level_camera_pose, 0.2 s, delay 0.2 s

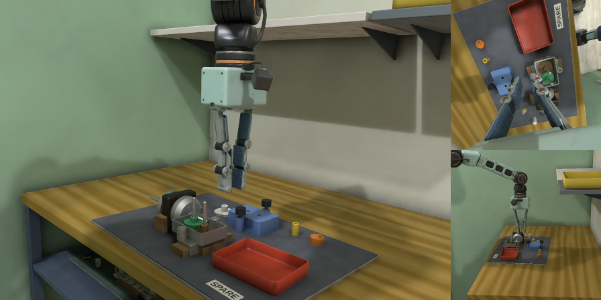R 17 173 649, 1 100 0, -73 1 -68, 20. Base. Camera 288, 1 19 98, 100 -3 0
R504543412501600500427501432020 B500500500

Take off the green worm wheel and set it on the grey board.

R489544409500600499427500432020
